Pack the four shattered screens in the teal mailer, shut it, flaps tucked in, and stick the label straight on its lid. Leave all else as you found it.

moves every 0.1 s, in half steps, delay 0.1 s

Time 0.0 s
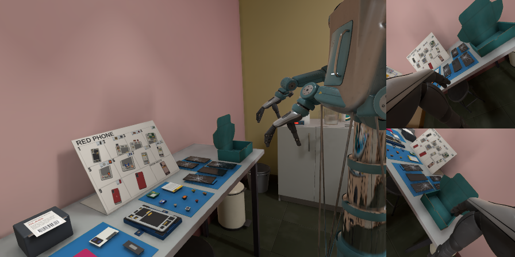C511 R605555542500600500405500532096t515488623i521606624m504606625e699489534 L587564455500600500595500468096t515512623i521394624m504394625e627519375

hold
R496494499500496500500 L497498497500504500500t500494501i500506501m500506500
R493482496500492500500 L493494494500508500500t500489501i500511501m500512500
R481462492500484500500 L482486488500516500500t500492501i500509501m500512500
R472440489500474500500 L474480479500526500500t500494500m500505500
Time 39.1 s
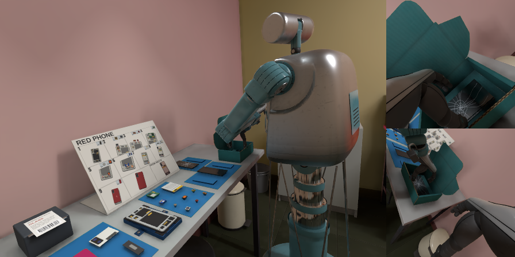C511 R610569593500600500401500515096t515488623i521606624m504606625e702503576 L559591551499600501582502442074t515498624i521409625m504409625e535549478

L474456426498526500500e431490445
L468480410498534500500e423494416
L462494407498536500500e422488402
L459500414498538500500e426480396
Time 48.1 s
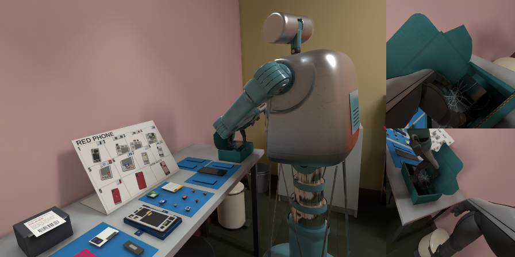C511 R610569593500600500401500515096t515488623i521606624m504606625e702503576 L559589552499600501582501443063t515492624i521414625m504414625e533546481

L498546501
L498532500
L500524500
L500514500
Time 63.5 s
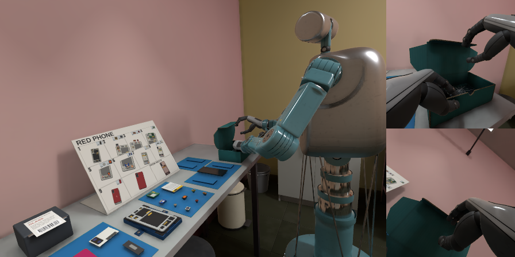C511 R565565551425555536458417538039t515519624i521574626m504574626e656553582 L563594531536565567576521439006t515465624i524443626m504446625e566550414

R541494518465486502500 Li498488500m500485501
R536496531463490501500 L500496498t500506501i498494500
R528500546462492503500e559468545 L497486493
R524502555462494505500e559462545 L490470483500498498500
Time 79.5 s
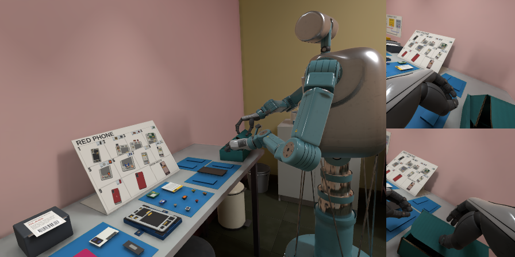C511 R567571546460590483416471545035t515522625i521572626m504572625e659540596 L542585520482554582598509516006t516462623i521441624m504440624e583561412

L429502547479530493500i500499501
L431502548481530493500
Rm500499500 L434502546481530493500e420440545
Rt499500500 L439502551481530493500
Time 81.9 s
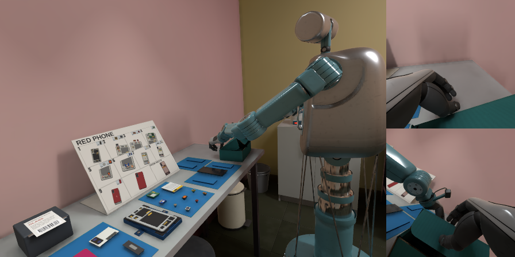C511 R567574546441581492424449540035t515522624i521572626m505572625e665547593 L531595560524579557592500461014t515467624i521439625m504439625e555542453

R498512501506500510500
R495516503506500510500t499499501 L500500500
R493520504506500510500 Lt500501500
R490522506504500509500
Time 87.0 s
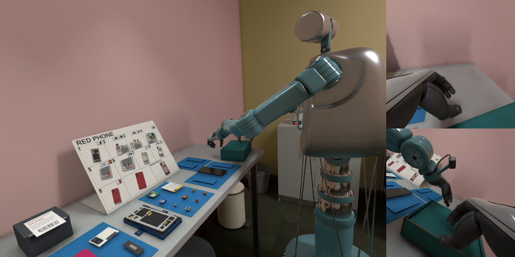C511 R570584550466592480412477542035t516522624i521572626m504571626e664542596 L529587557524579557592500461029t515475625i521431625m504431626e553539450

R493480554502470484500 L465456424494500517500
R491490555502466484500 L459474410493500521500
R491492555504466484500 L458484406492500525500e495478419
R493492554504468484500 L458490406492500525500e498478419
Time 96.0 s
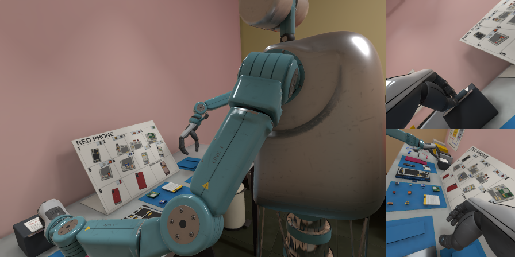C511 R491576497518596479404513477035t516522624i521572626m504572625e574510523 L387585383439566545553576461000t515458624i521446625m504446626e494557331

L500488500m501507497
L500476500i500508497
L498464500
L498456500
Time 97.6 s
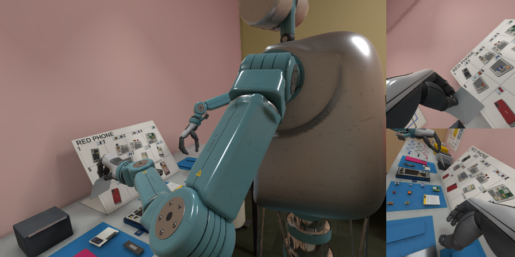C511 R491576497518596479404513477035t516522624i521572626m504572625e574510523 L423564412438566543554576462000t516457624i522446625m504447626e495548314

L580500578e514542553
L580498578500500500500e518544562
L580500578e525546570
L580500578500498500500e528546574
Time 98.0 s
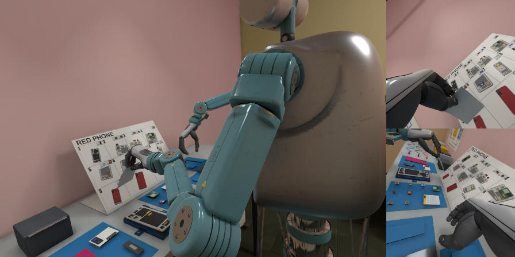C511 R491576497518596479404513476035t516522624i521572626m504572625e574509523 L440564429437565543553576463000t516457624i522446625m504447626e499557325

L580500580e533542580
L580498580e538536581
L582500579t500490496i499509496e542530582
L582502579500498500500e544526582
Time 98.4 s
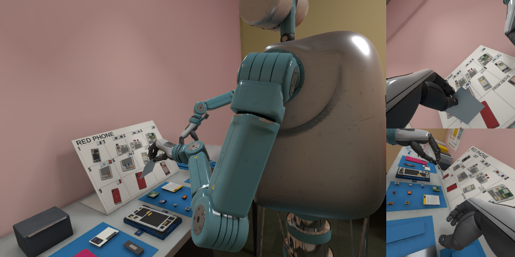C511 R491576497518596479404513477035t516522624i521572626m504572625e574509523 L460564447437565543554576463000t516457624i522446625m504447626e509568346

L579500576e545520580
L573500573e542512574
L559500557502500500500e534506557
L540500538
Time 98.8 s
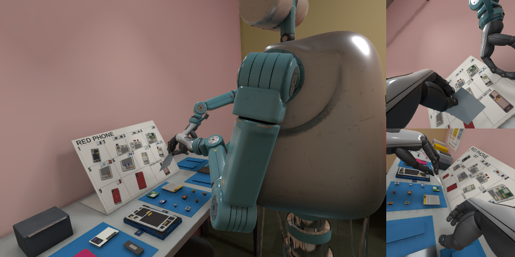C511 R491576497518596479404513477035t516522624i521572626m504572625e574509523 L474564461436565542554576464000t515458624i522447625m504447626e516571359

L520500519500500500500
L506500508
hold
hold
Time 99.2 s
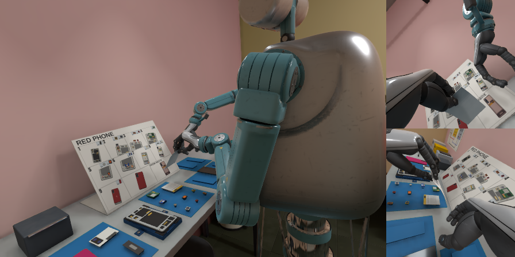C511 R491576497518596479404513476035t516522624i521572626m504572625e574509523 L478564464436564542554577465000t515458624i522447625m504447626e520571364

B500499500
B499495501
B498488502
B496480502
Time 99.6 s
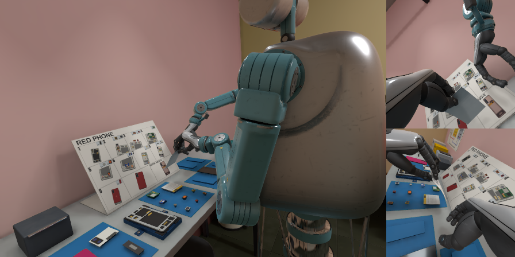C511 R491576497519596479404514476035t516522624i521572626m504572625e574509524 L479564465436564542554577465000t515458624i522447625m504447626e520571365

B494472503
B493465504
B493458505
B492453506
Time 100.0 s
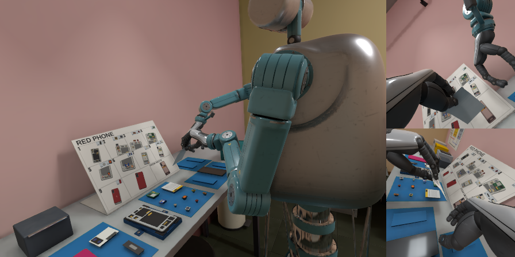C511 R500576506519596480404514475035t516522624i521572626m504572625e581509532 L488564474436564541554577465000t515458624i522447625m504447626e529571373

B490448507
B489443507
B489439508
B488436508
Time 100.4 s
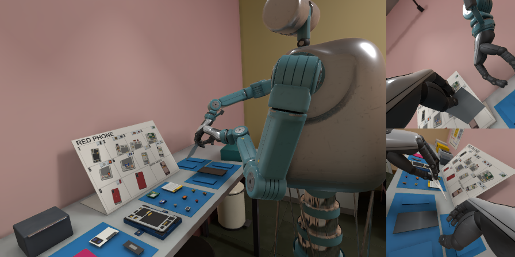C511 R515576522519596480405514473035t516522624i521572626m504572625e595509549 L503564489435564540555577466000t515458624i522447625m504447626e545571388

B488434508
B488433508
B488432509
B487432509
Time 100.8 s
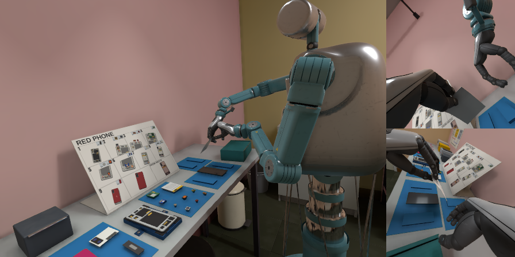C511 R534576545520596481405513470035t516522624i521572626m504572625e616509577 L524564512433564538556577468000t515458624i522447625m504447626e572571415

B487433508
B488435508
B489438508
B490442508
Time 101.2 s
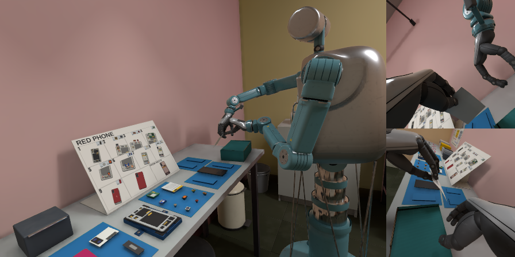C511 R550576563520596481406513468035t516522624i521572626m504572625e628509594 L540564530433564536556577469000t515458624i522447625m504447626e587571431

B490446507
B491451506
B492457505
B493463504
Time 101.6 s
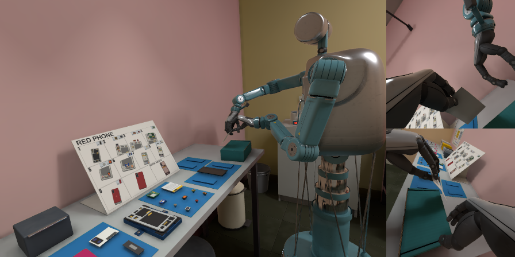C511 R563576580520596481407513466035t516522624i521572626m504572625e641509613 L554564546432564535557577470000t515458624i522447625m504447626e603571449

B494470504
B496477503
B497484502
R498500500 B498492501
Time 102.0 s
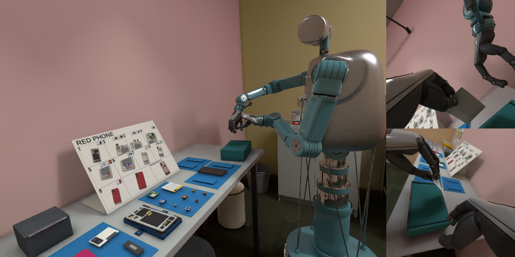C511 R569576589521596481407513465035t516522624i521572626m504572625e648509624 L561564555431564534557577471000t515458624i522447625m504447626e613571460

hold
hold
hold
hold
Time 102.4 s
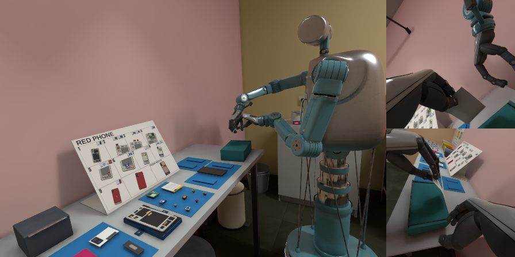C511 R570576589521596482407513465035t516522624i521572626m504572625e649509625 L561564556431564534557577471000t515458624i522447625m504447626e614571461

hold
hold
hold
L500508498496500501500t501489496m500506496
L501518494491502504500
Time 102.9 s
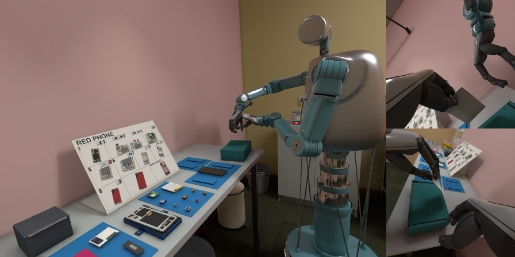C511 R570576589521596482407513465035t516522624i521572626m504572625e649509625 L561564556431564534557577471000t515458624i522447625m504447626e614571461

L506536491491502504500
R499500498 L513548489493502504500
R496502491502500500500 L524556487
R489504477506498501500 L528554486
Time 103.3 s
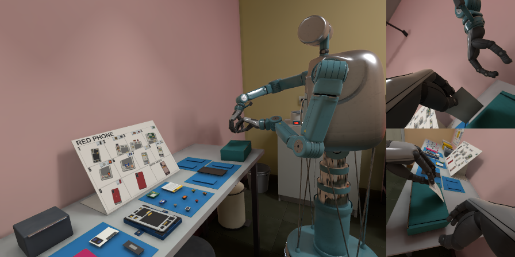C511 R570576589521596482407513465035t516522624i521572626m504572625e649509625 L563571554430564531555576466000t515458624i522447625m504448625e615572458

R478506454509496504500 L526552488
R469510433513494505500 L519546490
R462514419515492506500 L512540495e502500492
R457514414517492508500 L505530497
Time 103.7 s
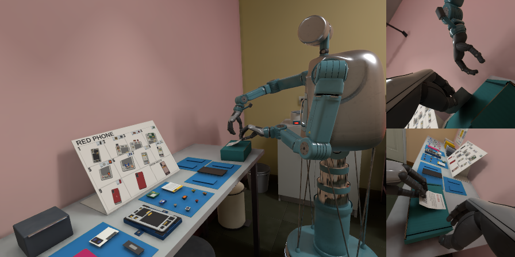C511 R564578579519598490408514463035t516522624i521572626m504572625e640509619 L568583551430564531554576466000t515458624i522447625m504448625e619573454

R460520417517494508500e438496442 L502516499
R466526424515494508500e445500444
R482534453509496504500
R498538481
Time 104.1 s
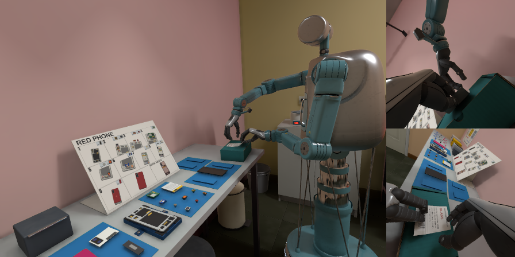C511 R556582562514599502409514460035t516522624i521572626m504572625e628510608 L569586551430564531554576466000t515458624i522447625m504448625e619573454

R504530499
R502520500
R500512500
hold
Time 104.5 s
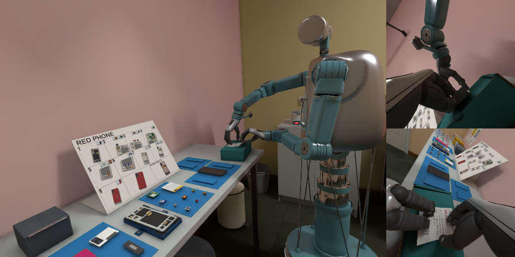C511 R556587561514599502409513460034t516522624i521571625m504571625e628512607 L569585551430564531554576466000t515458624i522447625m504448625e619573454

hold
hold
Ri501503500m500503501 Lt501492497i499507497m500504498
Lt500497499i500502499m500501499
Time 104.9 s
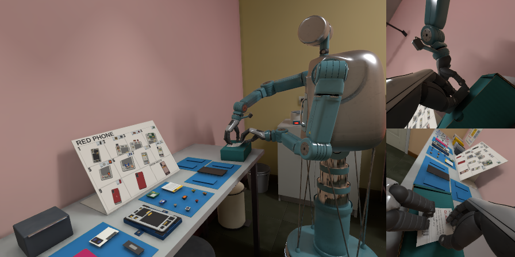C511 R556587561513599502409513460033t516522624i521570625m504570624e628512607 L569585551430564531554576466000t515458624i522447625m504448625e619573454

Ri501504501 Lt500501500i500499500m500499500
Rm500504502 Lt500501500i500499500m500499500
Ri500504501 Lt500502500i500498500m500498500
Lt500503500i500498500m500497500
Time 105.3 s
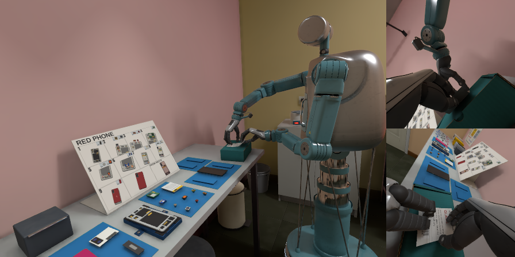C511 R556587561513599502409513460033t516522624i521570625m504570624e628512607 L569585551430564531554576466000t515459624i522445625m504446625e619573454

Ri500505501m500504502 Lt500507500i500494500m500494500
Rm500505502 Lt500513500i500491500m500491500
Lt500513500i500493500m500492500
Lt500511499
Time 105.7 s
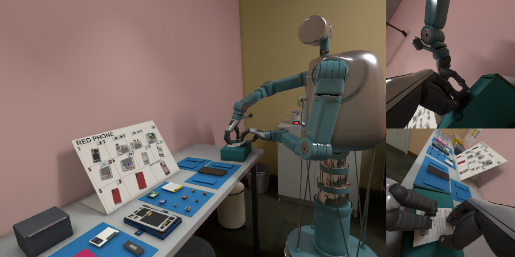C511 R556587561513599502409513460034t516522624i521571625m504571625e629512607 L569585551430564531554576466013t516467624i522438625m504439625e619573454

Ri500505501 Lt499508499
Rm500506502 Lt499505500
hold
Rm500506503 Lt498502501
